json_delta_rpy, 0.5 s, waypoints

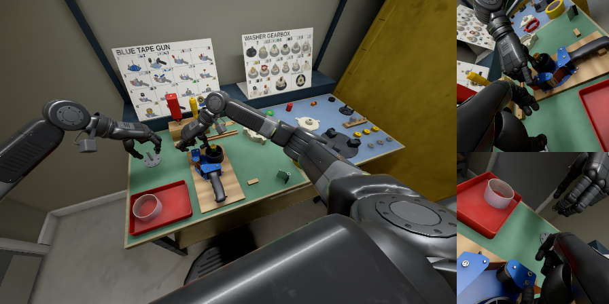R 489 -56 92, 0 4 -100, 8 100 4, 27, tips 17 18 107, 16 76 108, 6 44 74, -10 40 66, -21 39 60. L 482 99 156, 0 0 -100, -20 98 0, 38, tips 15 -20 124, 24 -73 126, 6 -73 125, -10 -40 66, -21 -39 60. Base. Head -22 51. Camera 68 -29 578, 58 -24 -78, -38 -93 0

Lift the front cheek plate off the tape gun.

{"right": {"position": {"x": -1.0, "y": 0.5, "z": -29.9}, "rotation": {"roll": -0.5, "pitch": 0.2, "yaw": -1.0}, "thumb": {"thumb_x": -0.1, "thumb_y": -0.2, "thumb_z": 0.0}, "index": {"index_x": -0.1, "index_y": -0.5, "index_z": 0.1}, "middle": {"middle_x": 0.5, "middle_y": 0.2, "middle_z": -0.1}, "ring": {"ring_x": -0.1, "ring_y": 0.2, "ring_z": -0.8}, "little": {"little_x": -0.2, "little_y": 0.1, "little_z": -0.3}}, "left": {"position": {"x": 0.2, "y": 0.6, "z": -0.1}, "thumb": {"thumb_x": 0.1, "thumb_y": -0.4, "thumb_z": 0.4}, "index": {"index_x": 0.2, "index_y": 0.1, "index_z": 0.2}, "middle": {"middle_x": 0.0, "middle_y": -0.2, "middle_z": 0.1}, "ring": {"ring_x": -0.3, "ring_y": -0.3, "ring_z": -0.8}, "little": {"little_x": 0.0, "little_y": 0.0, "little_z": -0.4}}, "base": {"forward": 0.0, "left": 0.1, "turn_left": 0.0}}
